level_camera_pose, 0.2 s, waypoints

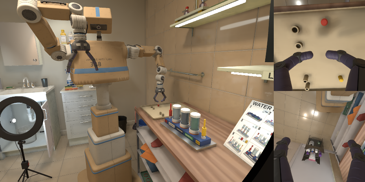R -292 51 805, 0 100 0, 86 0 51, 126, tips 0 -74 146, 0 74 147. L 211 420 1365, -1 100 0, 96 1 28, 24, tips 0 21 130, 0 -20 131. Base. Camera 1286, 0 22 98, 100 2 0
R427513451500600500586500551126t500500500i500500500 L553605591499600500596501528024t500500500i500500500 B500500500

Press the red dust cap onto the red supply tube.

L552608603498600499596502529025t500499499 B499500500
